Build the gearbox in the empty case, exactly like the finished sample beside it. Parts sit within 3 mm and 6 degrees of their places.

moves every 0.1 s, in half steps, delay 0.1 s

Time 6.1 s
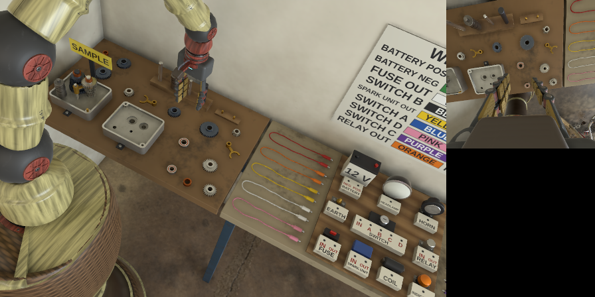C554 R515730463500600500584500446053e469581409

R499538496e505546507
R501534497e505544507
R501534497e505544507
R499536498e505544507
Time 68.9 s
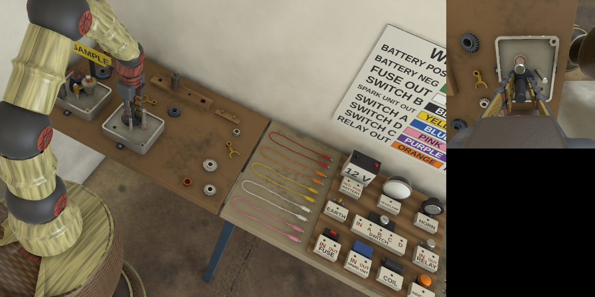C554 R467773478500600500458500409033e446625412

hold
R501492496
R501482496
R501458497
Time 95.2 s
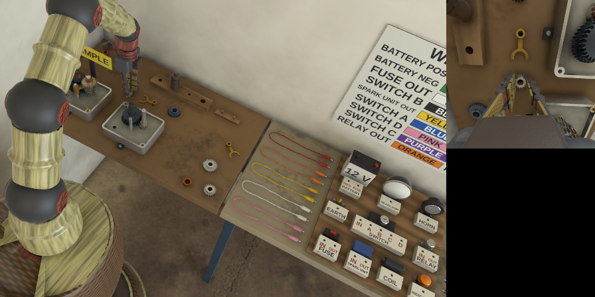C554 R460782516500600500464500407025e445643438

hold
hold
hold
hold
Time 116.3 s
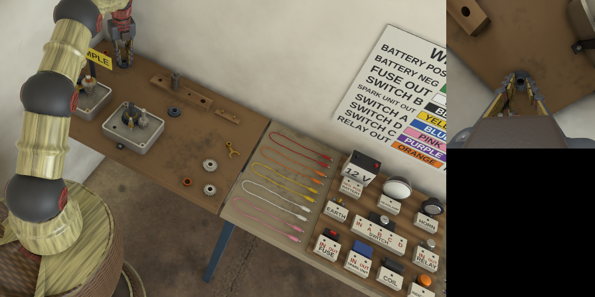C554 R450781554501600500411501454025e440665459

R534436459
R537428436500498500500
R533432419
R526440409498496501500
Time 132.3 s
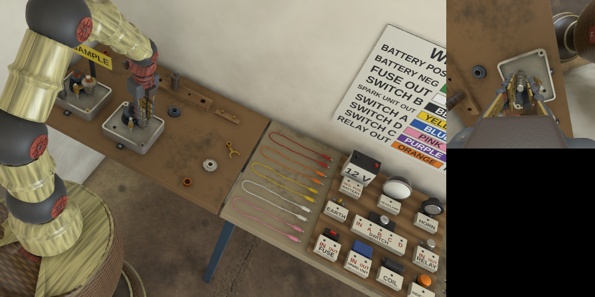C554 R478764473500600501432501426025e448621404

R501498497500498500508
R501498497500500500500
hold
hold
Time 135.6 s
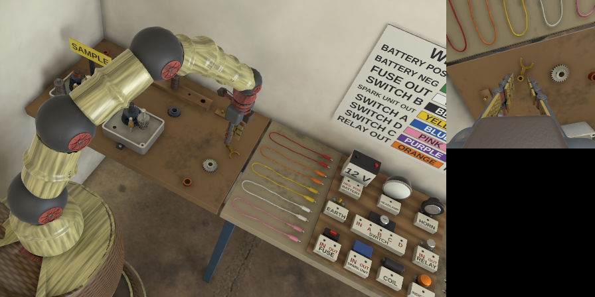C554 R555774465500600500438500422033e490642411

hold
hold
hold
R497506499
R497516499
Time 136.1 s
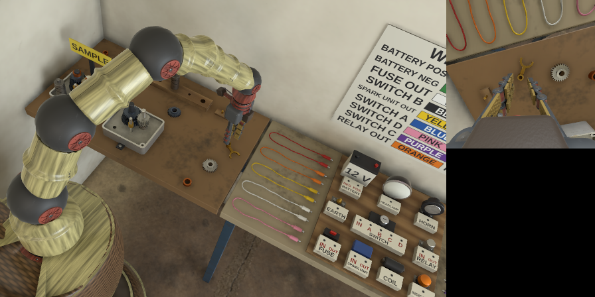C554 R555774465500600500438500422033e490642411

R497528499
R497532499
R497530499
R497520499
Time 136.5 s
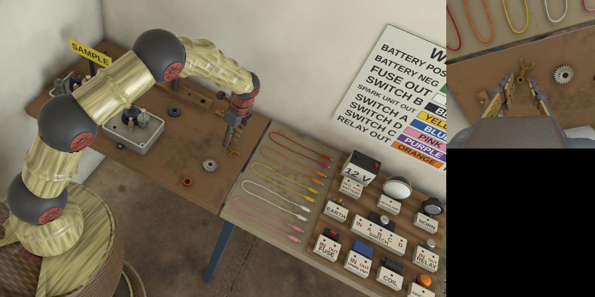C554 R555780465500600500438500422033e491644413

hold
R497500499
hold
R497498499500500500467
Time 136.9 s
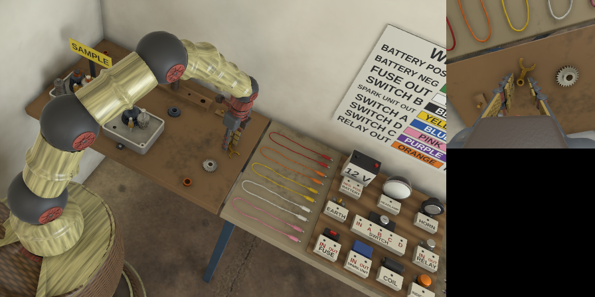C554 R555783465500600500438500422033e492646413

hold
hold
hold
hold
hold
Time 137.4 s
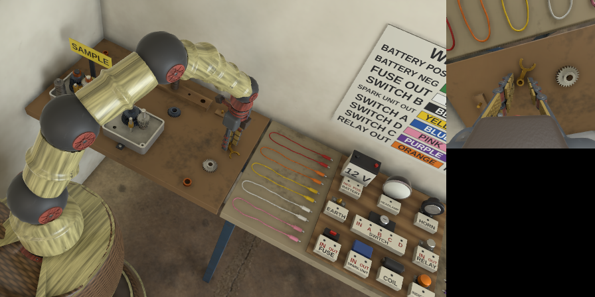C554 R555783465500600500438500422029e492646413

hold
hold
hold
hold
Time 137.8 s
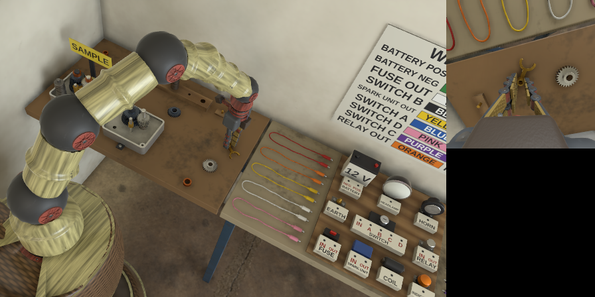C554 R555783465500600500438500422016e492646413

hold
hold
hold
hold
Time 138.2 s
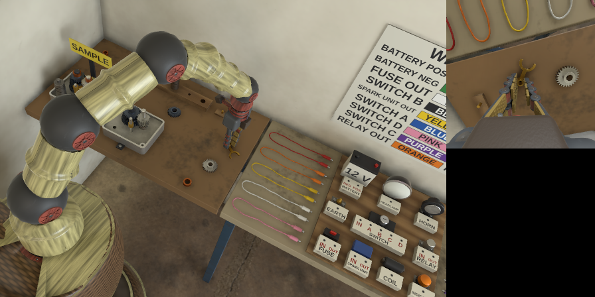C554 R555783465500600500438500422015e492646413

R496484499500498500500
R491470499500494500500
R474452498500486500500
R451442500500476500500
R428436500500464500500
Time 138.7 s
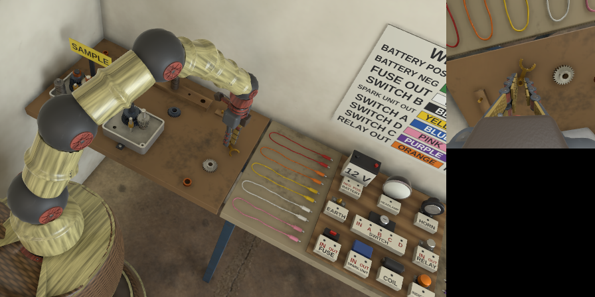C554 R553778465500600500442500419015e490643412

R413438498500456500500
R404444499498450501500
R403450500498446501500
R403454500499442503500
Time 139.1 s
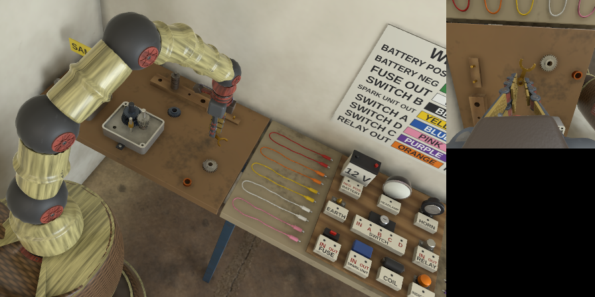C554 R536766465501600501468501405015e477631407

R402456498499438503500
R402456498499436503500
R402458498499438503500
R403460500499438503500
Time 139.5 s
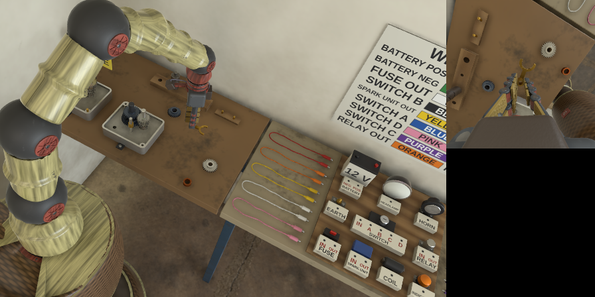C554 R516758465501600500510500401015e463623402

R402462498501438502500
R400464499501438502500
R398466497499442503500
R398470499499446503500
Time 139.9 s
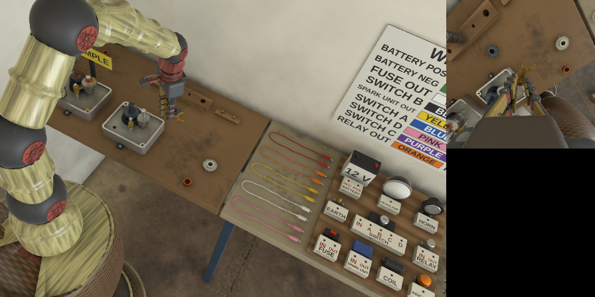C554 R496750466501600501552500414015e451617395

R398476499501450502500
R404488499501458502500
R416500497499468503500
R446512497499478503500
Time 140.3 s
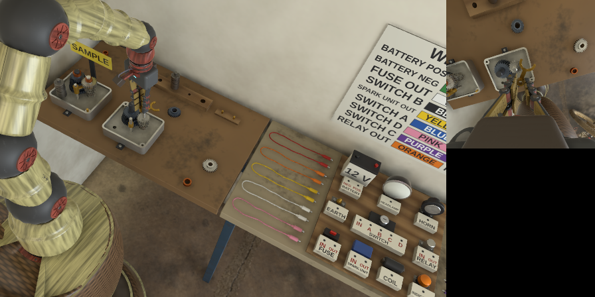C554 R473746466501600501580500440015e440613388

R474518498501488502500
R493514498501496502500
hold
hold
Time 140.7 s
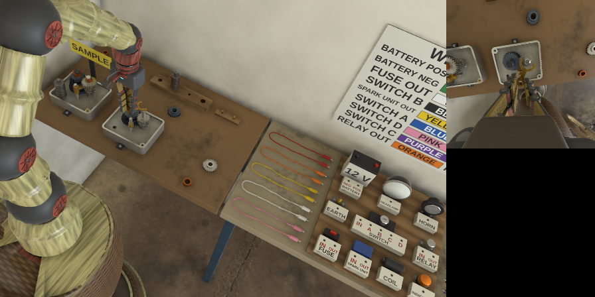C554 R468749466500600500584500446015e440614389

hold
hold
hold
hold
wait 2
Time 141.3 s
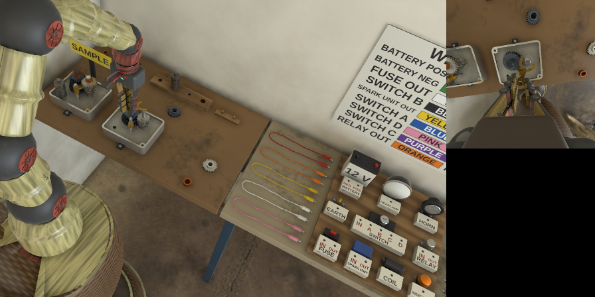C554 R467749466500600500584500446015e440614389

R505496496
hold
hold
hold
R501510496
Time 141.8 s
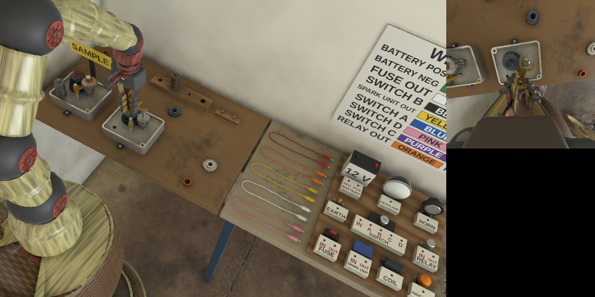C554 R468749466500600500584500446015e440614389

R501522496
R502532495
R501534497
R501530497
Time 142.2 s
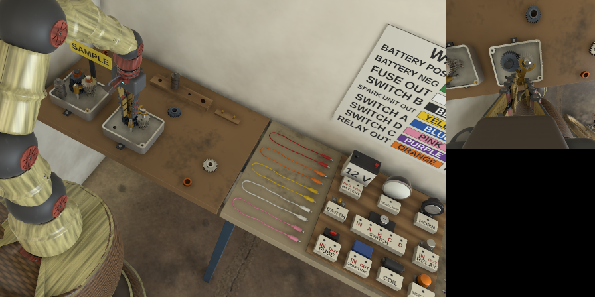C554 R468755466500600500584500446015e441615393

R499522498500500500500
R499516498
R499514498
R499506498
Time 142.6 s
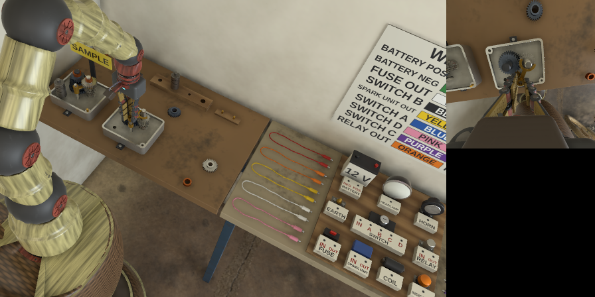C554 R468760466500600500584500446015e442617395

hold
hold
hold
hold
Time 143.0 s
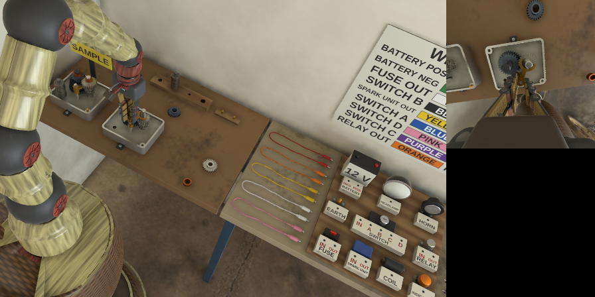C554 R468760466500600500584500446015e442617396

R501500497
R501502497
R501504497
R499506498
R501508497
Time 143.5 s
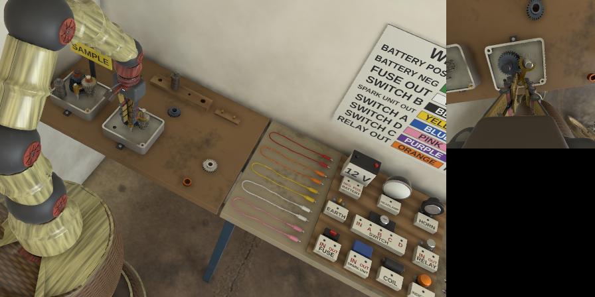C554 R468761466500600500584500446015e443618397

R501508497
R501504497
R501500497
hold
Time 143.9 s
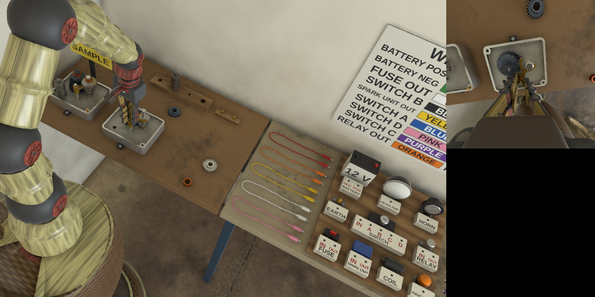C554 R468763466500600500584500446015e443618398

hold
R501498497500500500510
R501498497500500500509
hold
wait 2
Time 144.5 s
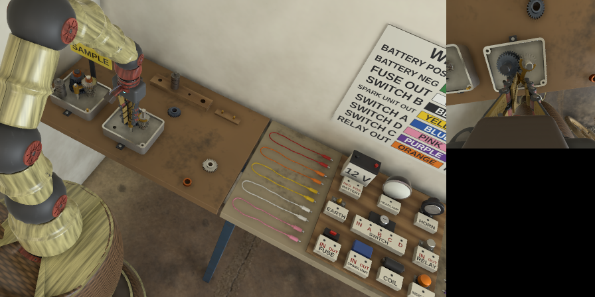C554 R468763466500600500584500446019e443618398

hold
R499490498
R499478498
R504458501
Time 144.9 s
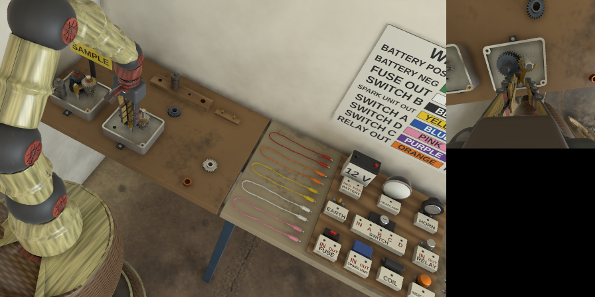C554 R468763466500600500584500446024e443618397

R510434505
R529430522500500500519
R554446547
R573478564
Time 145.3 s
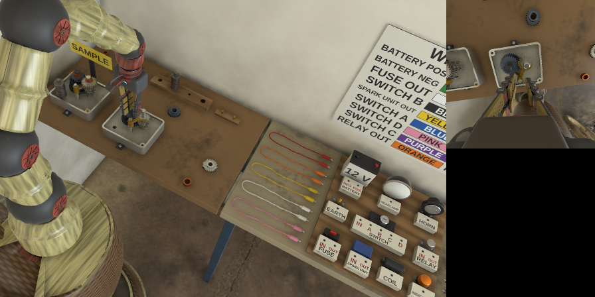C554 R470752468500600501584500446024e442615393

R582504571
R580524567
R578532566
R572542562
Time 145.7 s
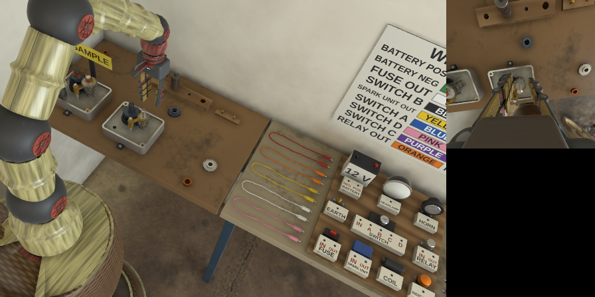C554 R488753484500600499584500446043e453623409

R569554559
R557566548
R542574536
R526566521
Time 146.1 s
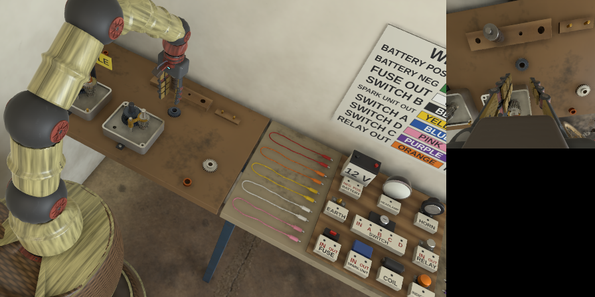C554 R501765495499600499584500446043e462634423

R513548508
R504526499
hold
R499500496
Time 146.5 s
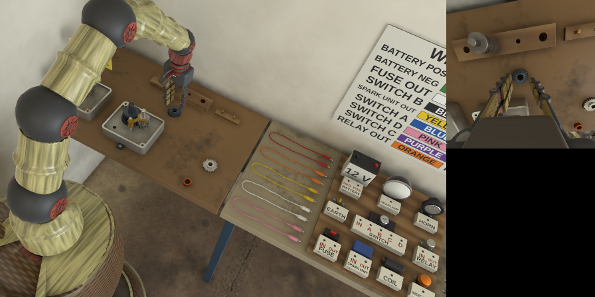C554 R504774498500600500584500446043e465638426

hold
hold
R501506497
R501514497
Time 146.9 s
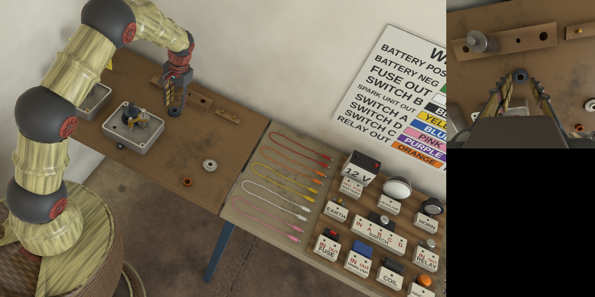C554 R504774498500600500584500446043e465638426

R499524498
R500530500
R499526498
R501518497
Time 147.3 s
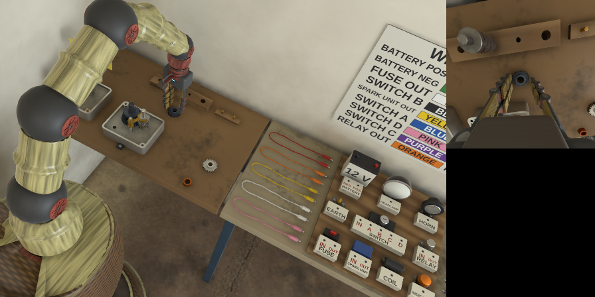C554 R504779498500600500584500446043e466640428

R501506497
hold
hold
R499498496500500500460
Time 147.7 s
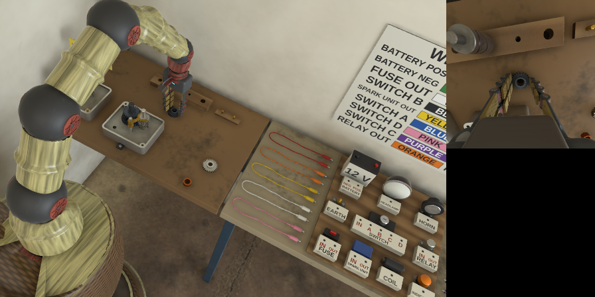C554 R504782498500600500584500446043e466642429

R501498496500500500460
R501498497500500500460
R501496497
R499496498500500500460
hold
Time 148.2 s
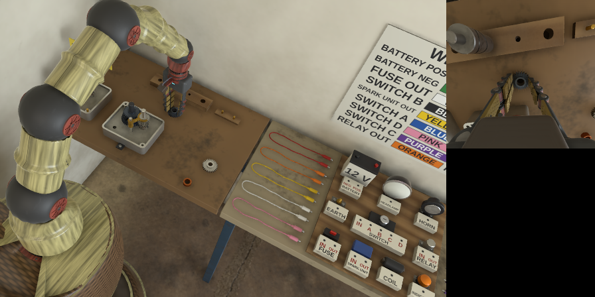C554 R504782498500600500584500446030e466642429

hold
R501496497
hold
hold
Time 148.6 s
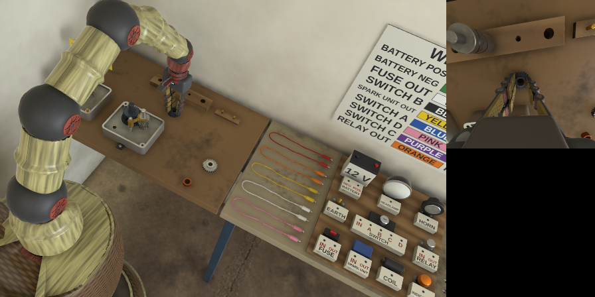C554 R504782498500600500584500446025e466642429

hold
hold
R499484498
R499466496
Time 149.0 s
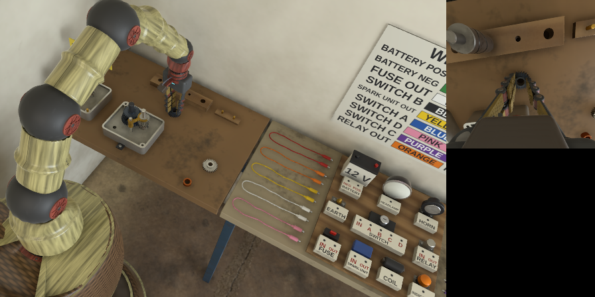C554 R504782498500600500584500446025e466642429

R489438491500504500500
R477418483500508500500
R459406474500512500500
R444408466501514502500
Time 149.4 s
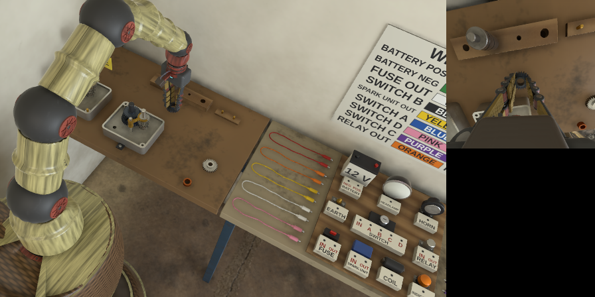C554 R501772496501600500583499444025e463635424

R429416459501514502500
R423424455498514501500
R418434452498514501500
R415444451499514503500
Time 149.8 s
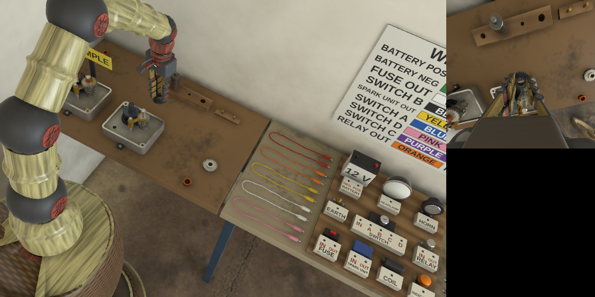C554 R488755489501600501577500436025e452623411

R415462451499512503500
R423482455499510503500
R449506469498508501500
R478520484
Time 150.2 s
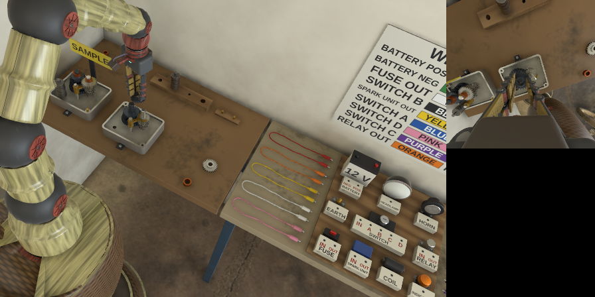C554 R469747479501600501570500429025e442616398

R496516495
R499506498501500502500
R499496496
hold
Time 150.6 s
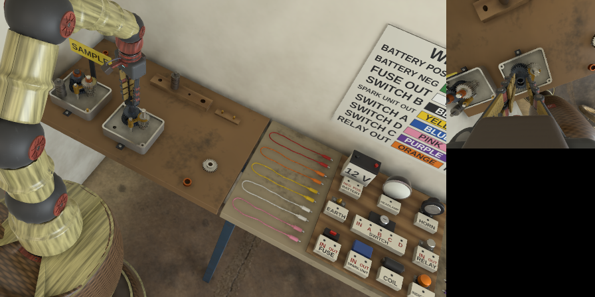C554 R468750478500600500570500428025e442617399

hold
hold
hold
R501504497
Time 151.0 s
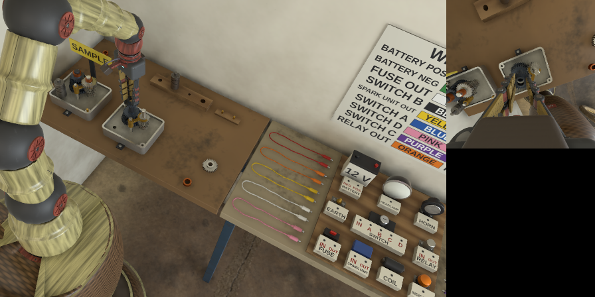C554 R467750478500600500570500428025e442617399

R499510498
R499516498
R499516498500498500500
R501518496
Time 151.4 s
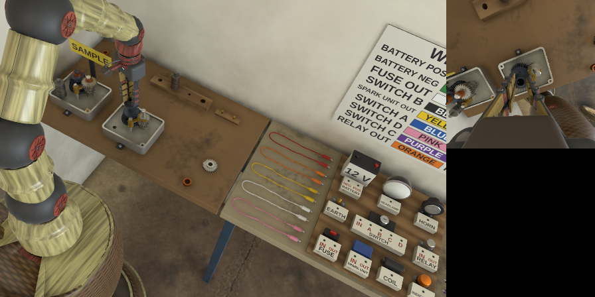C554 R467753478500600500570500428025e442617400

R501518496500500500500
R501518497
R501518497
R499516498
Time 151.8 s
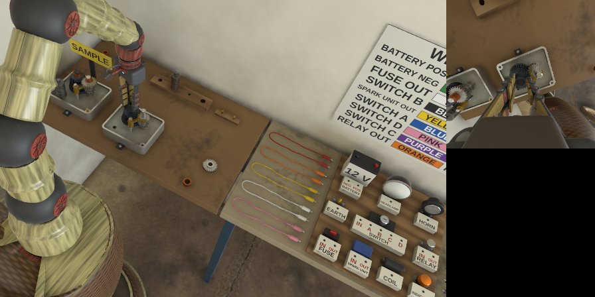C554 R467758478500600500570500429025e443619403

R499514498
R501506497
R501500496
hold
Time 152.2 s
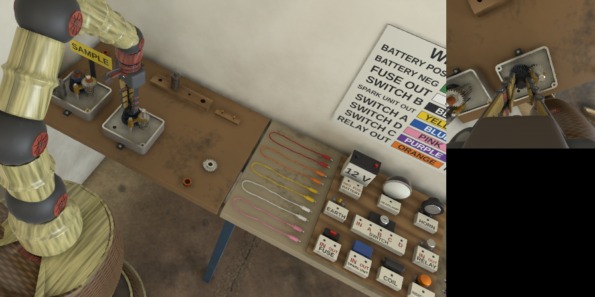C554 R467760478500600500570500429025e443620405

hold
R501498497500500500510
R501498497500500500508
hold
hold
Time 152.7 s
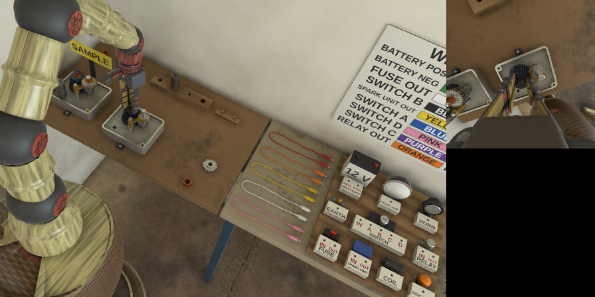C554 R467761478500600500570500429027e444620405

hold
hold
R501496497
R501484497
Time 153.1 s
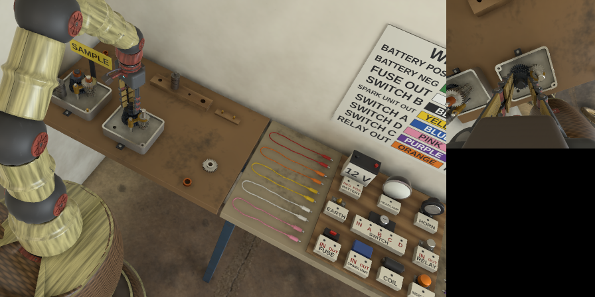C554 R467760478500600500570500429035e444620405

R503470497
R512450492
R528440482500502500510
R559450469500506500500
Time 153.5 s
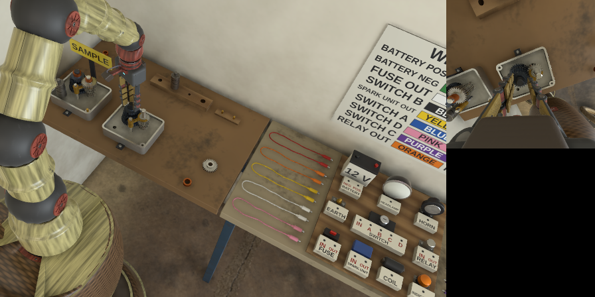C554 R468756478500600500570500429033e443618401

R586472455500510500500
R603494448500510500500
R604504445500510500500
R603510443500512500500
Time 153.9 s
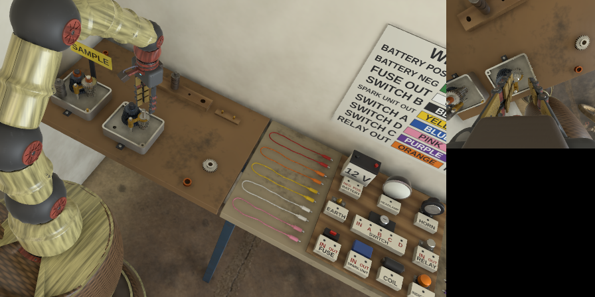C554 R484749470500600500566500425040e446616395

R602514446499514498500
R602518446499514498500
R602522446499514498500
R602526446499514498500
